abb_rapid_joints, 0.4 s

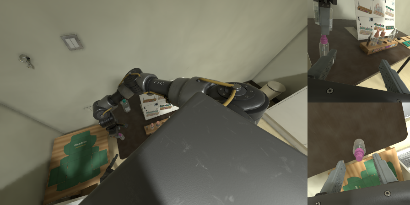R joints 69 3 -110 77 -65 -15 108, 463 -44 136, 0 0 -100, -83 56 0, 53. L joints 7 36 -82 100 18 7 -161, 295 24 148, 47 -86 -22, -88 -48 0, 83. Torso joints 929. Base. Head -44 54. Camera 102 -51 865, 42 -41 -81, -70 -72 0
T_ROB_R: MoveAbsJ [69.5,2.9,-109.8,76.8,-65.4,-15.3,108.0], vmax, fine, tool0;
T_ROB_R: g_MoveTo 53.0;
T_ROB_L: MoveAbsJ [6.8,36.1,-82.0,100.1,18.4,6.9,-160.7], vmax, fine, tool0;
T_ROB_L: g_MoveTo 82.9;
Set_torso [928.9];
Set_base [0.0,0.0,0.0];
Set_head [-44.2,54.4];

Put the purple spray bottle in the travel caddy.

T_ROB_R: MoveAbsJ [66.8,0.9,-113.3,70.7,-60.7,-14.4,104.7], vmax, fine, tool0;
T_ROB_L: MoveAbsJ [6.8,36.1,-82.0,100.3,18.4,6.7,-160.7], vmax, fine, tool0;
Set_base [-0.1,0.0,0.0];
Set_head [-44.0,54.4];
